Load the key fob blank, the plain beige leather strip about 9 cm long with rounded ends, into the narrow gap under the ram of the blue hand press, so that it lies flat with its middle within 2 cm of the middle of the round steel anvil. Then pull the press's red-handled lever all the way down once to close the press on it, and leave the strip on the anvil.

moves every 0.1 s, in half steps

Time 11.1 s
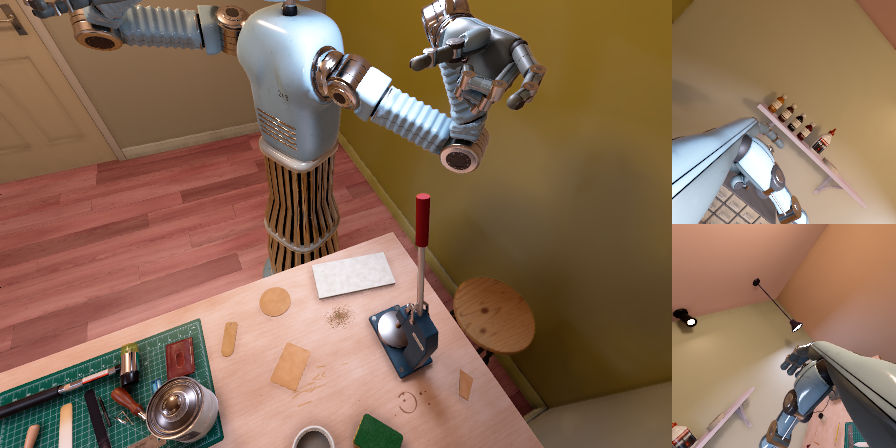C552 R428535372564509424426483435108t516523626i525655627m507655627r489656622l472656603e368578451 L545544339425509434435509575072t516476626i516345627m507431582r490437573l479439564e587612398

L484514483504502487500r500500499e497500495
L476524474507504477500e496502493
L466532469507506469500e495502490
L457542462509508463500e497504491
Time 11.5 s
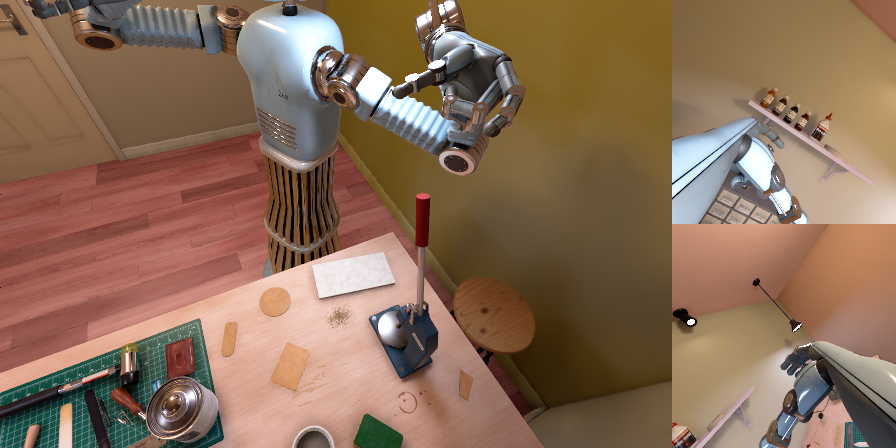C552 R428536372564509424426483435108t516523626i525655627m507655627r489656622l472656603e368578451 L539551333426527438440517578073t516477626i516345627m507431582r490437572l479439563e586612397

L451552456511512457500e493502488
L443566454513514450500e492504485
L437578454513518443500e493506488
L432588456512522439500e491504487
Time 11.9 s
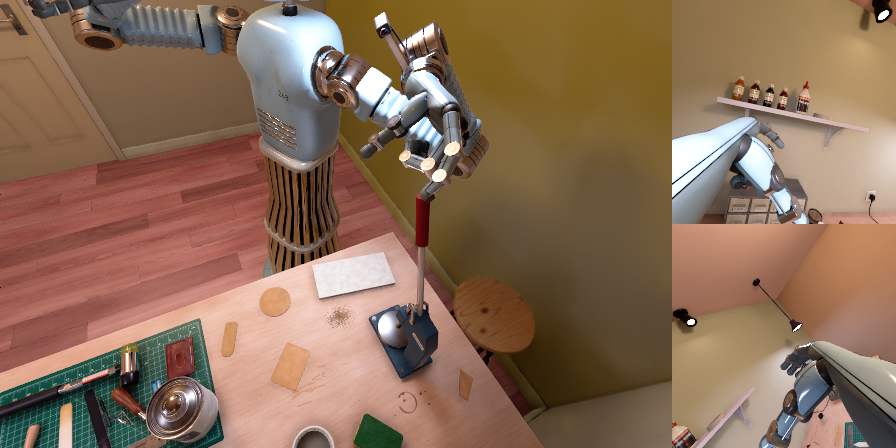C552 R428535372564509424426483435108t516523626i525655627m507655627r489656622l472656603e368578451 L526569323437560451460530587073t516477626i516345627m507431582r490437572l479439563e585613394

R499500502 L429600460511526435500e488508484
L427612465511530430500e488510484
L426622474509534428500e488510484
L428628482507540427500e488510486
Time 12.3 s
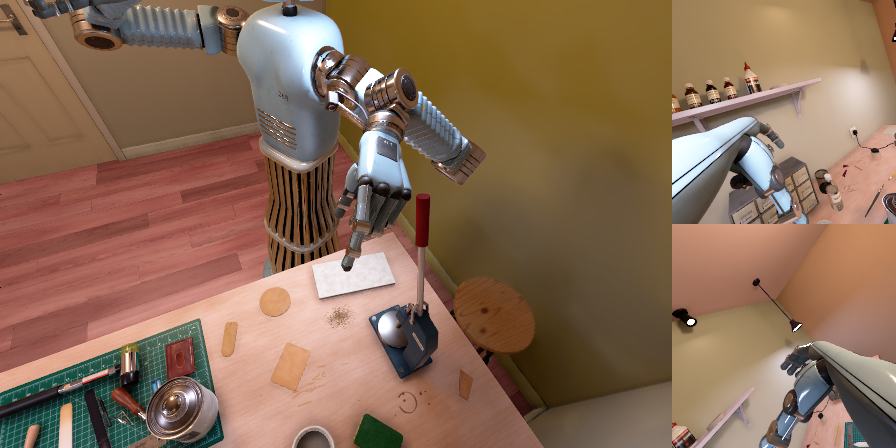C552 R428535372564509424426483435108t516523626i525655627m507655627r489656622l472656603e368578451 L511596317469590468500534594073t516477626i516345627m507431582r490437572l479439563e582614390

L431634494507544427500e486510485
L436638504507546427500e489512486
L442638514505550428500e488510486
L449638524504554432500e488512490
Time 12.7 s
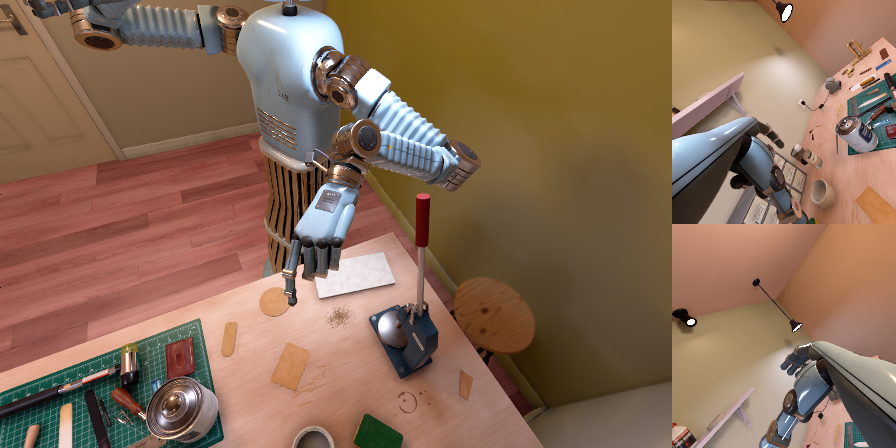C552 R428535372564509424426483435108t516523626i525655627m507655627r489656622l472656603e368578451 L500627318513596475549515586073t516477626i516345627m507431582r490437572l479439563e579616387

L456634535504556437500e490514493
L465628542503556442500e491512495
L471620548501556448500e492512498
L476610551502554452500e493510496
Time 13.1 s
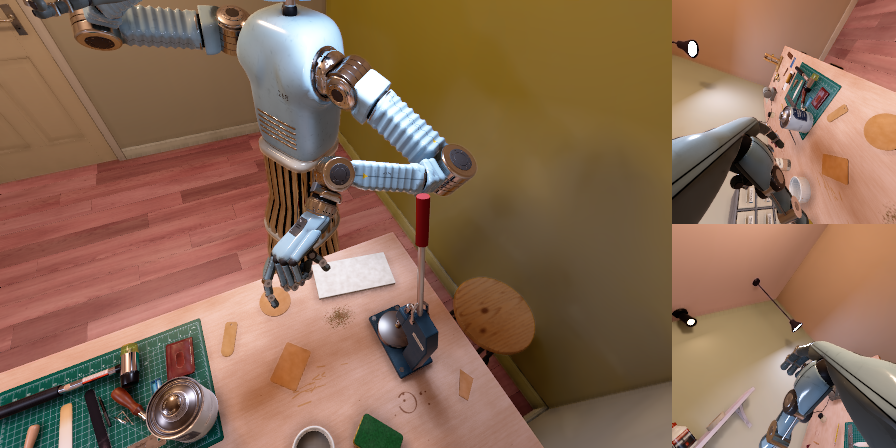C552 R428535372564509424426483435108t516523626i525655627m507655627r489656622l472656603e368578451 L494651326539586467578489562073t516477626i516345627m507431582r490437572l479439563e577619385

L482600551503552457500e493506494
L489588549503548463500e495504496
L494576548503542470500e496504499
L497562545501536475500e498504499
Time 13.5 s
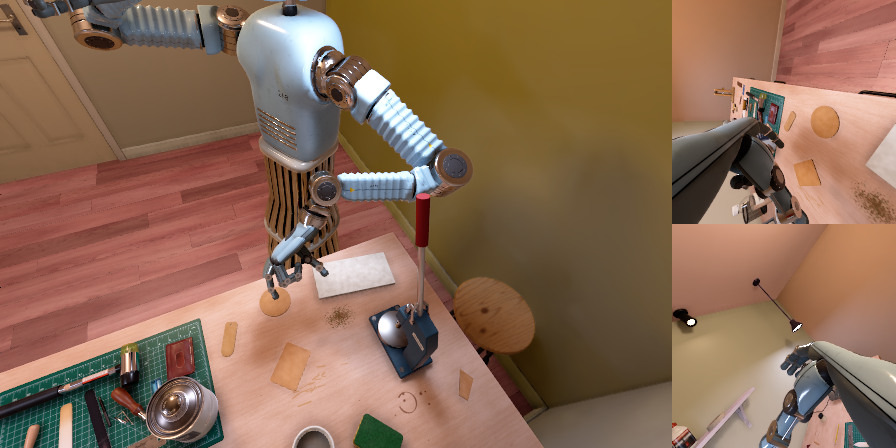C552 R428535372564509424426483435108t516523626i525655627m507655627r489656622l472656603e368578451 L492672337548572450588461528073t516477626i516345627m507431582r490437572l479439563e576620384

L497550537502532480500e497502497
L500538529503526484500e498502499
L500526521503516490500
L500514513501508496500
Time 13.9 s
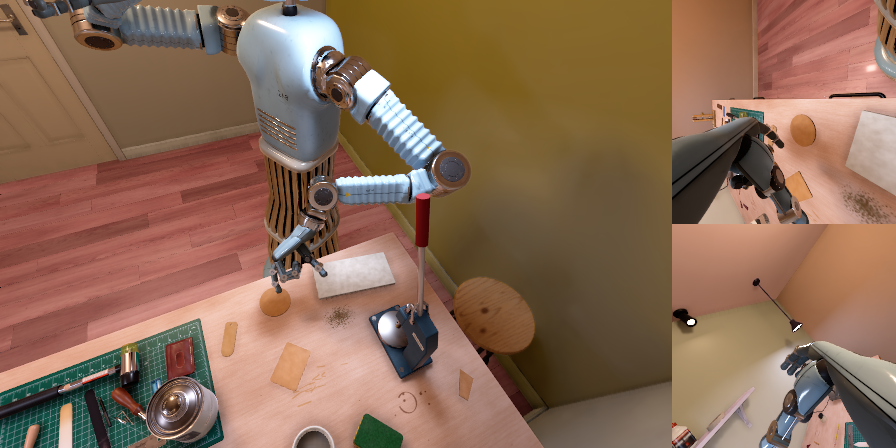C552 R428535372564509424426483435108t516523626i525655627m507655627r489656622l472656603e368578451 L492680342546567442586451513073t516477626i516345627m507431582r490437572l479439563e575621384

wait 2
L500500500
hold
Lt500495500i500506500
L493500496501500502500t500491502i500512500
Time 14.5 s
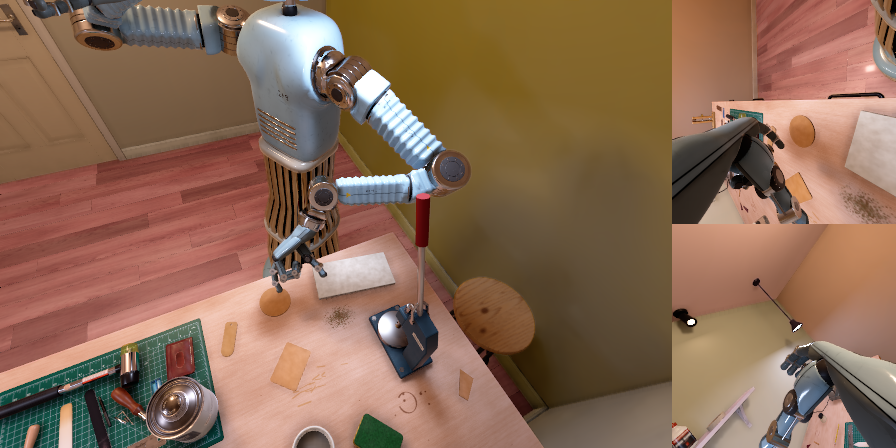C552 R428535372564509424426483435108t516523626i525655627m507655627r489656622l472656603e368578451 L492680342546567442587451512068t516474627i516349627m507431582r490437572l479439563e575621384

L480502490502500507500t500490501i500512500
L465506479505500512500t500491500i500512500
L449510468507500517500t500488500i500512500
L437512458510500524500t500491500i500512500
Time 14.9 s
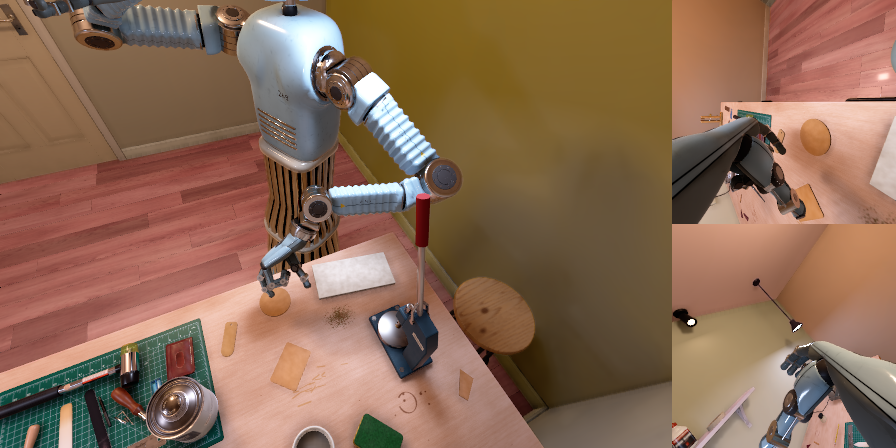C552 R428535372564509424426483435108t516523626i525655627m507655627r489656622l472656603e368578451 L482682337538574445591460510048t516463630i516366627m507431582r490437572l479439563e571626382

L428514455510500528500i500512500
L425514452510502528500t500495499i500512500
L423514452510502528500t500492500i500505500
L423514452510500530500t500489500i500504500
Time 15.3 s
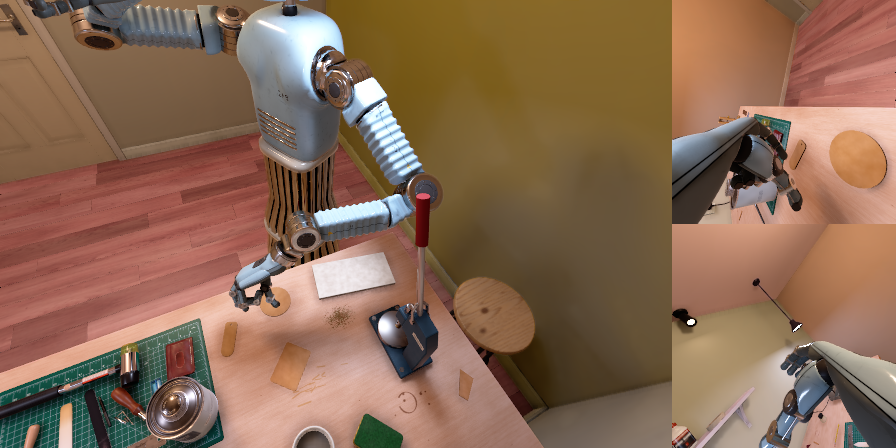C552 R428535372564509424426483435108t516523626i525655627m507655627r489656622l472656603e368578451 L464686326521585452598480507033t516454628i516378627m507431582r490437572l479439563e561633377

L425514452508500530500t500489500
L434512457507500525500t500501500l501500499
L446510465506500523500t499500500i500503500m500501497r500500497l501500497
L461508476506500516500t500496499i499500500m500501500r500500499l501500500
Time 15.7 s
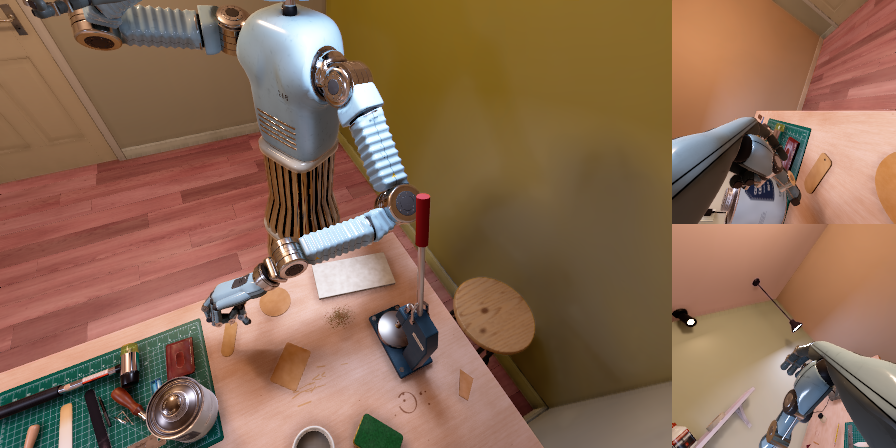C552 R428535372564509424426483435108t516523626i525655627m507655627r489656622l472656603e368578451 L450689318506590457600497507027t516449628i516381627m507431581r490437571l479439561e550638373

L477504485503500509500t500496500i500499500
L490502493t499495500r500500501
Lt499499500i500502500m500500499l501500500
Li500503500m500501496r500500497l501500497
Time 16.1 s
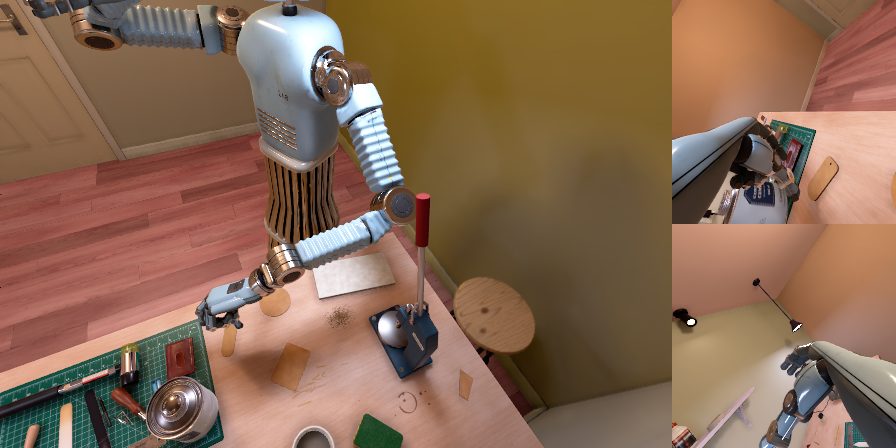C552 R428535372564509424426483435108t516523626i525655627m507655627r489656622l472656603e368578451 L448690316503591458600499507024t517445628i516380627m507431582r491437572l479439563e548639372

Li500501500m500501500r500500499l501500500
Lt499497500i500498500r500500501
L500508500m500500501
L501518498l500500501
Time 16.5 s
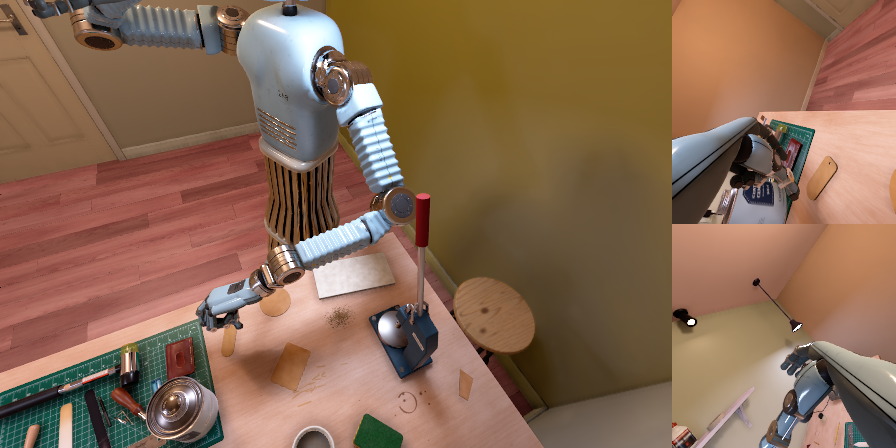C552 R428535372564509424426483435108t516523626i525655627m507655627r489656622l472656603e368578451 L448691316503591458600499507022t516444628i516380627m506431582r491437572l480439563e548639372

L499534496499502502500
L497548495
L499552496500502500500
L499548498
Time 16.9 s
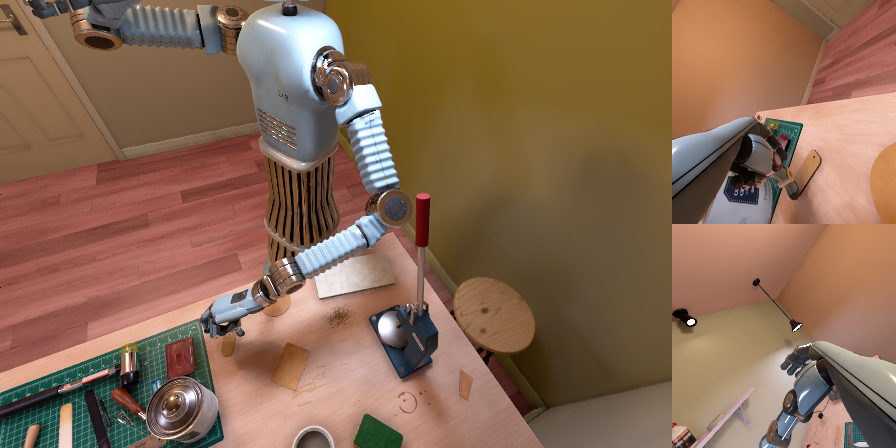C552 R428535372564509424426483435108t516523626i525655627m507655627r489656622l472656603e368578451 L447701315502591458600500505022t516443628i516379627m506430582r491437572l479439563e545641373

L500540500
L502532501t500497499i500504500
L500522500
L499514502t500496499
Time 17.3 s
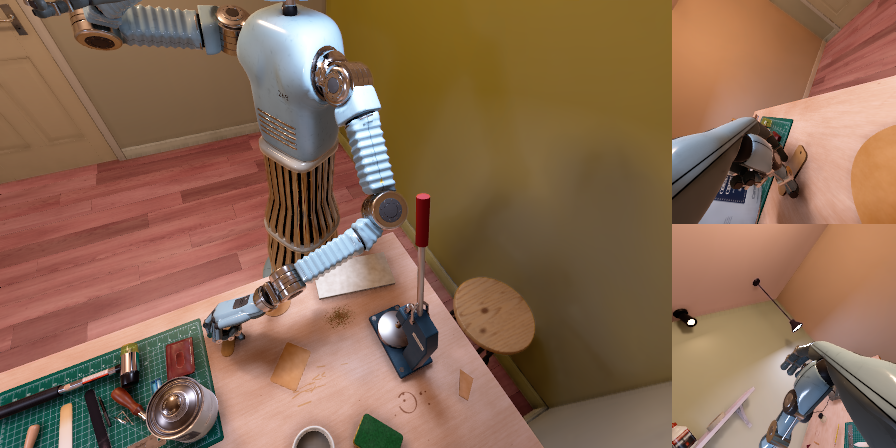C552 R428535372564509424426483435108t516523626i525655627m507655627r489656622l472656603e368578451 L447707315502591458600501505018t517441627i516383627m506430582r491437572l479439563e542643373

L501510502t499498500i500502500m501501499r500500499l501500499
Lt500496500i501506500m501501497r500500497l501500498
Lt499494500i501509500m501501496r500501496l501500496
Li501508500m500501496r500500496
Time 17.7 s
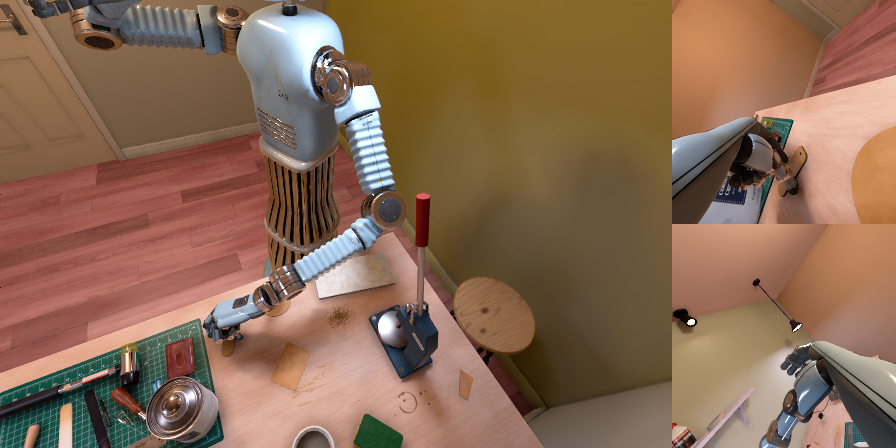C552 R428535372564509424426483435108t516523626i525655627m507655627r489656622l472656603e368578451 L446707315501591458600501505011t517436627i516388626m507430581r491438569l480439560e542644373

Lt499495499i501506500m500501496r499500496l501500496
Lt499492498i501509500r499500496l501500497
Li501509500m501501496r499500496l501500497
Li501507500m501501496r500500496l500500497
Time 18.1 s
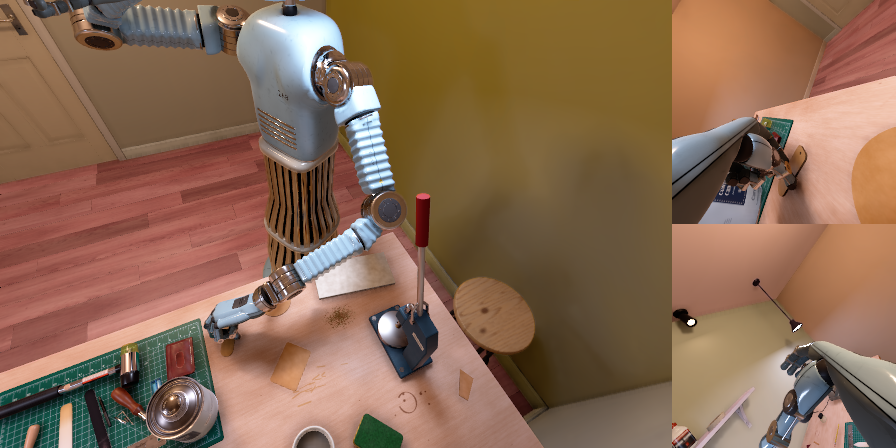C552 R428535372564509424426483435108t516523626i525655627m507655627r489656622l472656603e368578451 L446707315501591458600501505004t517431626i516392626m507430579r491438564l479439556e542644373

Lt499497500i501504501m500501496l500500497
Lr500499498l500499498
Lr499498499l501499500
L501510511501496496500i500505500m501501496r499498500l501500501
